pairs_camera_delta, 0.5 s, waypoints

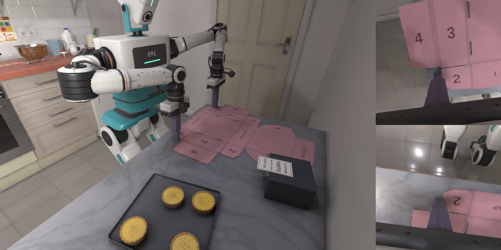R -49 51 772, -2 89 46, 54 -38 75, 0. L 152 -108 1044, 3 85 53, -54 46 -71, 0. Base. Camera 1242, -1 -87 -50

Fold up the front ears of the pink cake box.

R: position x=+0 y=-17 z=-2 rotation rx=+0.8 ry=+0.1 rz=-0.2 | L: position x=-6 y=-11 z=-10 rotation rx=-0.2 ry=+0.0 rz=+0.0 | base forward=+0 left=+0 turn_left=+0.0
